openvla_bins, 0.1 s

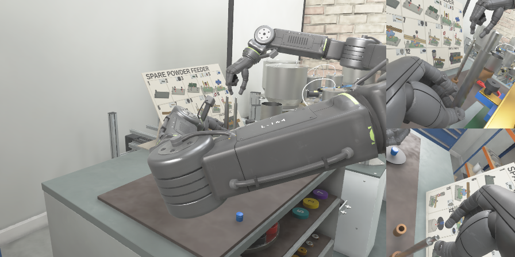R 144 -124 1090, -4 96 27, -95 5 -32, 11, tips 13 23 104, 13 56 105, 6 36 62, -8 34 55, -18 33 50. L 87 6 888, 83 32 46, 35 33 -87, 6, tips 13 -29 104, 20 -48 105, 4 -47 104, -9 -36 47, -18 -35 43. Base. Camera 397, 0 -96 -29

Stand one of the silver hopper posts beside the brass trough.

128 128 128 128 128 128 35 128 128 128 128 128 128 128 128 128 128 128 128 128 128 128 128 128 128 128 128 128 0 128 128 128 128 128 128 128 128 128 128 128 128 128 128 128 128 128 128
